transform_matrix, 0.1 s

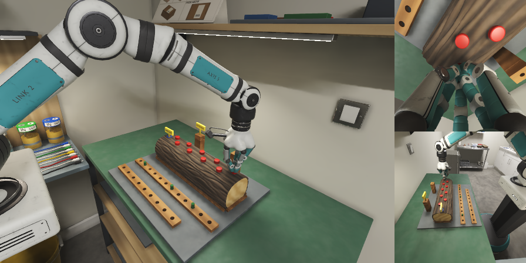R 675 -195 144, 1 0 -100, 97 -24 1, 0, tips 0 -11 149, 13 -6 149, 3 -2 147, -2 6 150, -7 -3 151. Base. Camera 165 -538 561, 62 66 -43, 74 -67 4
matrix: 0.235 0.972 0.006 0.675 0.972 -0.235 -0.003 -0.195 -0.001 0.006 -1.000 0.144; gripper: 0.000; thumb: 0.000 -0.011 0.149; index: 0.013 -0.006 0.149; middle: 0.003 -0.002 0.147; ring: -0.002 0.006 0.150; little: -0.007 -0.003 0.151
base: 0.000 0.000 0.000

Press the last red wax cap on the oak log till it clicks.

matrix: 0.235 0.972 0.003 0.672 0.972 -0.235 -0.002 -0.192 -0.001 0.003 -1.000 0.120; gripper: 0.012; thumb: 0.000 0.008 0.138; index: -0.010 0.003 0.134; middle: -0.010 -0.013 0.136; ring: 0.011 -0.015 0.136; little: 0.016 0.006 0.136
